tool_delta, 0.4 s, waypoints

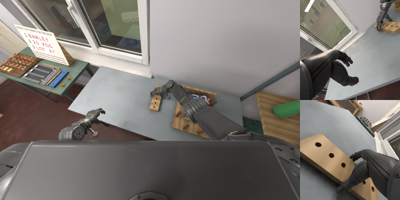R 60 743 426, 0 100 0, -96 0 27, 81, tips 12 -11 103, 20 89 104, 5 89 105, -8 34 55, -18 32 49. L -300 599 198, 3 98 20, -14 20 -97, 40, tips 12 -13 104, 20 -66 105, 5 -66 105, -8 -34 55, -18 -33 50. Base. Head 0 62. Camera 760, 0 88 47, 100 0 0

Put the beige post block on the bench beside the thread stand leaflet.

R500500445t500501500i500500500m500500500r500500500l500500500 L500500500500500500500t501500500i500500500m500500500r500500500l501500500 B500500500
